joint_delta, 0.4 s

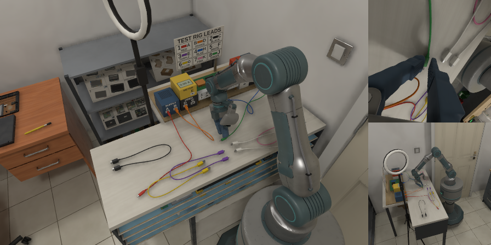R joints 1 27 109 -1 65 -95, 456 -15 36, -35 -1 -94, -93 -7 35, 12. Torso joints 90. Base. Camera -101 427 873, 63 -27 -73, -45 -89 -6

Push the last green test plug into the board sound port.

R497527501496494509500 B500500500
